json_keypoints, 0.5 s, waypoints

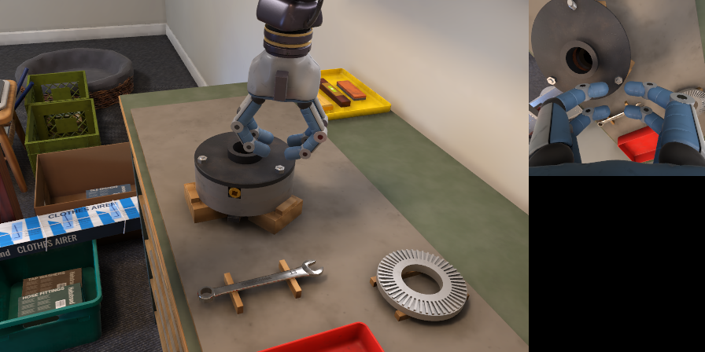R 849 141 143, -1 1 -100, 87 -49 -1, 19, tips 18 -18 131, 18 18 131, -18 18 130, -18 -18 130. Base. Camera 617 -377 483, 31 77 -56, 94 -35 4
{"arm": {"points": [849.6, 139.9, 262.7, 831.4, 150.4, 143.0, 865.8, 131.3, 142.5], "thumb": [18.4, -17.8, 130.9], "index": [18.4, 17.5, 131.1], "middle": [-18.4, 17.7, 130.3], "ring": [-18.4, -17.8, 130.4]}, "base": [0.0, 0.0, 0.000]}

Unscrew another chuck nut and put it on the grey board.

{"arm": {"points": [850.3, 133.8, 246.5, 832.4, 144.2, 126.7, 866.6, 124.3, 126.4], "thumb": [18.4, -18.1, 131.0], "index": [18.4, 17.7, 131.0], "ring": [-18.4, -17.7, 130.4]}}
